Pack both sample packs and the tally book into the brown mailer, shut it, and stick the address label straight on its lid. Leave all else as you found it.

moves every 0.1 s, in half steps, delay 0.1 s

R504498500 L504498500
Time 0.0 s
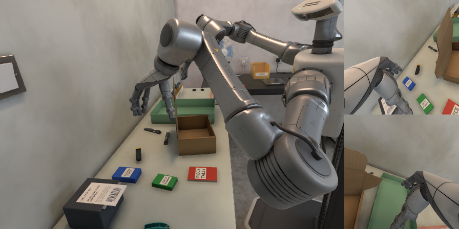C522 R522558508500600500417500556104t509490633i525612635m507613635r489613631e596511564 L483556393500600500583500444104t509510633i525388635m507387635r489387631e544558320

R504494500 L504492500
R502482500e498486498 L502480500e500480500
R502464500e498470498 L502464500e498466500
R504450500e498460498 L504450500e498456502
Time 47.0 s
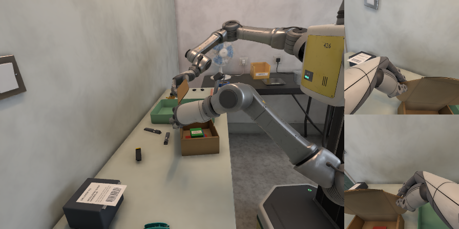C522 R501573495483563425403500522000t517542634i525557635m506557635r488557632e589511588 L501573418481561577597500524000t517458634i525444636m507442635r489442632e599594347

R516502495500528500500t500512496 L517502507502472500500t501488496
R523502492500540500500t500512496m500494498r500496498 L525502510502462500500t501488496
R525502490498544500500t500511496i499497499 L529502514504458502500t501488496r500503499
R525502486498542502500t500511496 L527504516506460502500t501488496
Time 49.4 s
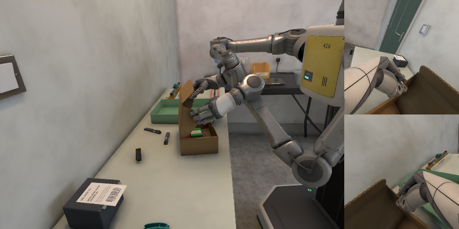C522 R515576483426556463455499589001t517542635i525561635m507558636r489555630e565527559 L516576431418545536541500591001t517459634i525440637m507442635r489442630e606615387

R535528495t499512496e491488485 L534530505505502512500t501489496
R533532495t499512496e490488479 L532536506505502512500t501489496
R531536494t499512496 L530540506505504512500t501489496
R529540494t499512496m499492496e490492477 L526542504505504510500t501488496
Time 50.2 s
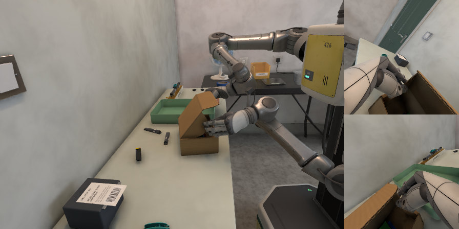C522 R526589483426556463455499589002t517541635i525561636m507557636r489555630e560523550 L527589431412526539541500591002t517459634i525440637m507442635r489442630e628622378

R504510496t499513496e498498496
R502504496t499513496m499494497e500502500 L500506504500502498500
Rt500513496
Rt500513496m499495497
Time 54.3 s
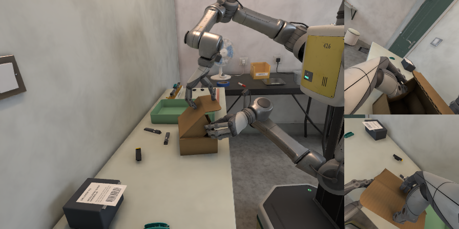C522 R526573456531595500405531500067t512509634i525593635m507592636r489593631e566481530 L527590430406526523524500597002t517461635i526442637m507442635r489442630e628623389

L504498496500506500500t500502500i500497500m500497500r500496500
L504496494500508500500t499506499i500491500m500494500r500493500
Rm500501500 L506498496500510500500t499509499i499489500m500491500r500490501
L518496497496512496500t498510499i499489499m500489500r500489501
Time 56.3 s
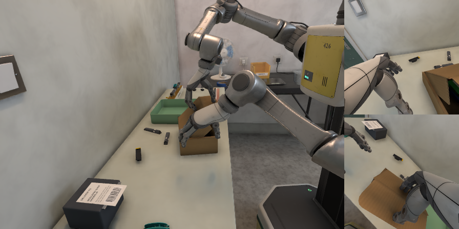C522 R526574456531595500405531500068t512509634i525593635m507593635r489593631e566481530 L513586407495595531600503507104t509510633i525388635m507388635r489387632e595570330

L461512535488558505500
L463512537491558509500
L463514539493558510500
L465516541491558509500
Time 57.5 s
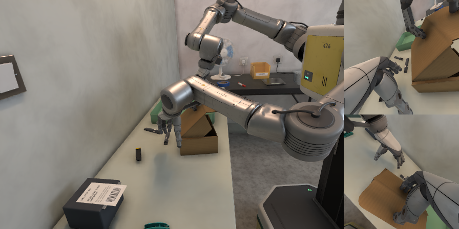C522 R526574456531595500405531500067t512509633i525593635m507593635r489593631e566481530 L491596430503600505532504405104t509510633i525387635m507388635r489387632e566556357

L510538575493534508500
L522530558496520506500
L521516534498510502500
L513506513
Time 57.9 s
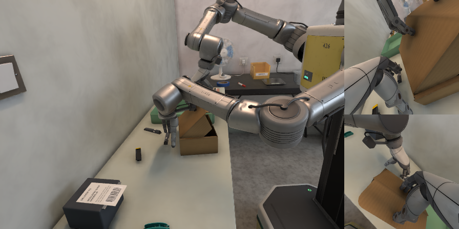C522 R526574456531595500405531500067t512509634i525593635m507592635r489593631e566481530 L492603442500600500509500400104t509510633i525387635m507388635r489387632e563558366

L506500504500502500500
hold
hold
Rt500500499
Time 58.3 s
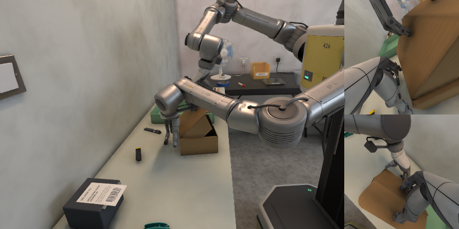C522 R526574456531595500405531500067t512509633i525593635m507592635r489593631e566481530 L493604443501600500508500400104t509510633i525387635m507388635r489387632e563558367

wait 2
R504500502
Rt500500501
Rm499500500
hold
Rm500501500
R502498502
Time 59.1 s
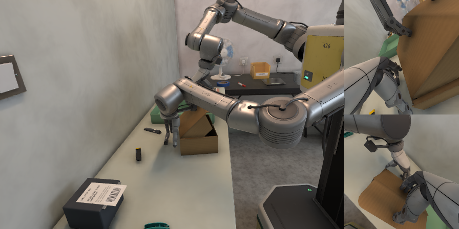C522 R526574457531595500405531500067t512509634i525593635m506593635r489593631e566481530 L493604443501600500508500400104t509510633i525387635m507388635r489387632e563558367

R502500502500500504500 L504498500
R504502502499500510500 L508498501
R508504501501500518500 L510498501500498502500
R510506501500500526500t500501499 L510498501
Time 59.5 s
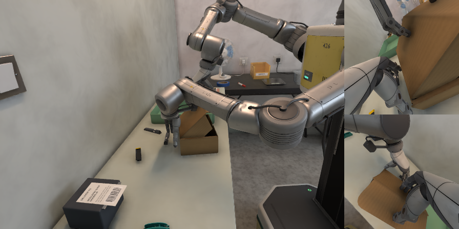C522 R526575457522598500402522500068t512509634i525593635m506593635r489593631e567479529 L494604443500600500509500400104t509510633i525387635m507388635r489387632e563559366

R508512501500500530500 L510498501
R504516500499500532500e509476463
R498520502500500528500e503486460
R492522501500500520500
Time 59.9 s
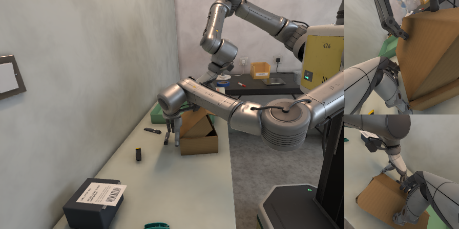C522 R526578457503600500400503500070t512507633i525593635m506593635r489593631e569473523 L495604443500600500509500400104t509510633i524387635m507388635r489387632e564559365

R488524501501500514500
R488524501499500510500t501504501
R488524501500500506500t501505501
R490524501502500506500t501506501 Li501500500
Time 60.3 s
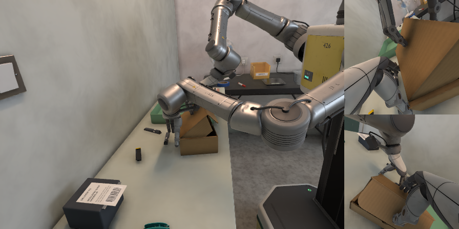C522 R523583456496600500400496500072t511505633i525593635m506593635r489593631e567476520 L495604443500600500509500400104t509510633i524387635m507388635r489387632e564559365

R494526502501500508500t501508501
R502528502501500510500 Li502500500
R508528505501500514500t501508500
R510526503501500518500t501508500e490520471
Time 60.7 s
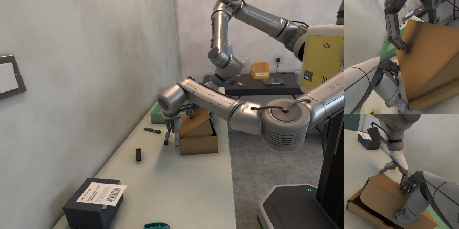C522 R523589457489599500401489499070t511507634i525593635m506593635r489593631e565479516 L495604443500600500509500400104t509510633i524388635m507388635r489387632e564559365

R512524503499500518500t500505500i500498500m500499500r500497500e490522473 Li502502500
R512524501499500516500t500507500i500495500m500497500r500494500e490524475 Li502503501
R508518501499500510500t500507500m500496500 Li502503501
Rt500507500i500496500 Li502505502
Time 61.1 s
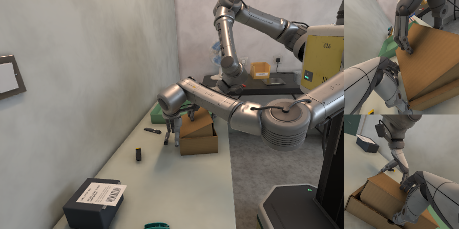C522 R524592456477597499403477499070t511507634i525592635m506594635r489589631e564482511 L495604443500600500509500400104t509510633i525389635m507388635r489387632e564559365

R504506502t500508500m500497500
Rt500508500 Li501505501
Rt500508500 Li501505501
Rt500504500i500498500m500498500 Lt501494501i500504501m500504500r500504500
R504504502500502496500t500499500i499500500m500500501r500499500 Lt501490501i500505500m500507500r500507500
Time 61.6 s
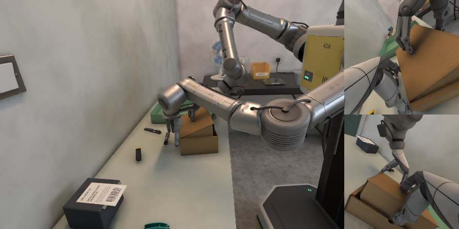C522 R524592456477597499403477499070t511507634i525592635m506594635r489588631e564482511 L495604443500600500509500400102t509509633i525392636m507388635r489388632e564559365

R506502502500502494500i500501500m500501500r500501500 Lt502488501i500508500m500510500r500510500
R506502502501500492500r500501500 Lt502489500i500510499m500510500r500510500
R506504502501500492500t500501500i500501500m500501500r500501500 Lt502490500i501510500m500511500r500510500
R508504503501500490500t500499500i500501500m500501500r500501500 Lt502490500i501510500m500511500r500510500
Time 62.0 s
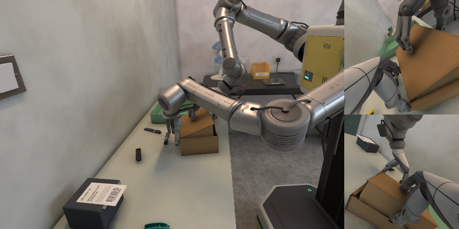C522 R525592456479598499402479499074t511505634i525594635m506596634r489590631e564481511 L495604443500600500509500400079t511495634i524401635m507400635r489399632e564559365

R510506503501502488500t499496500i500505500m500505500r500505500 Lt501495500i501506500m500506500r500510500
R510506503501502486500t499494500i500510500m500508501r500512500 Lt501497500i500505500m500505500r500504500
R510508505501500484500t499496500i500510500m500508501r500513500 L496494502t500498500i500505500m500504500r500504500
R508508503499500484500i500508500r500508500 L486486501t500497500i500503500m500501500
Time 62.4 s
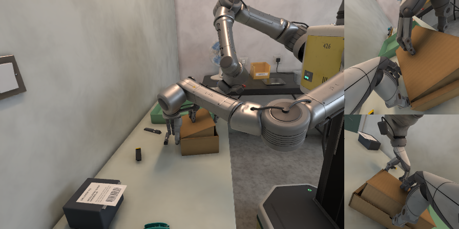C522 R527593456486599500401486500085t510500634i525600635m507603635r489599632e564481513 L495604443500600500509500400064t512488634i525407635m507409635r489409632e564559365

R506508502499500484500r500502500 L484470503t500492500i500505500m500502500
R506510502499500482500 L488448503t501488499i500506500m500504500
R504510502499502482500i500497500m500499501 L496430502t500502500i500501500m500501500
R504508502501502482500i500496500m500498501 L500426500e488458501
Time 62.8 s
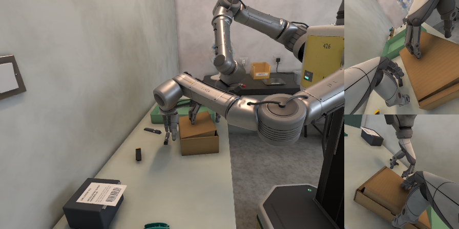C522 R528595457497600500400497499091t510499634i525607635m507607635r489604631e564482515 L492596443500600500509500400049t514479634i525414635m507413635r489411632e561554367

R502508502501500482500m499497501 L502438500e490462501
R502508502499500484500m499495501 L502454500
R502506502499500488500m499494501 L504474502
Rm499493501 L502488502
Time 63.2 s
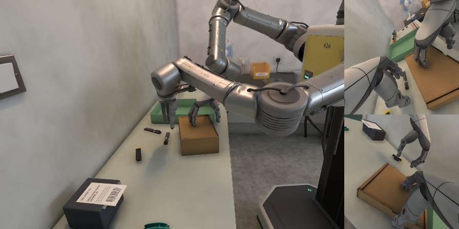C522 R528595456506600500400506500090t510499634i525603635m506608635r489604631e563483517 L492584443500600500509500400059t512487634i525412635m507411635r489411632e560548366

hold
Rm500492501
Rm500491502
R506498504t501503500i500496500m500494501r500497500 L499498492500496500500t501497500i500503500m500503500r500504500
